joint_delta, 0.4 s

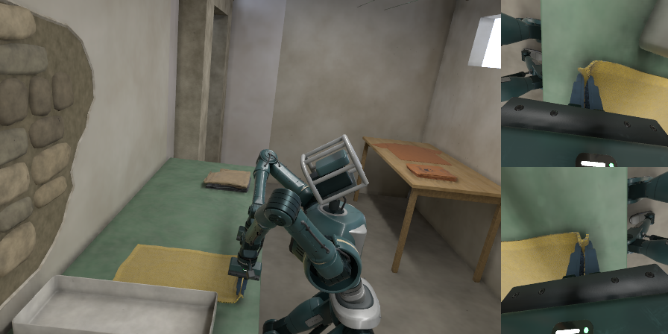R joints 123 32 -123 133 -86 62 5, 331 -110 31, 13 0 -99, -99 1 -13, 4. L joints 143 20 -145 133 -67 40 168, 333 134 34, 8 0 -100, 100 -1 8, 4. Torso joints 260. Base. Camera 314 1239 866, 2 -95 -31, -99 -6 10

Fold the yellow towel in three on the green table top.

R540524550491600548447497 L552540539498570572455497 B500500500
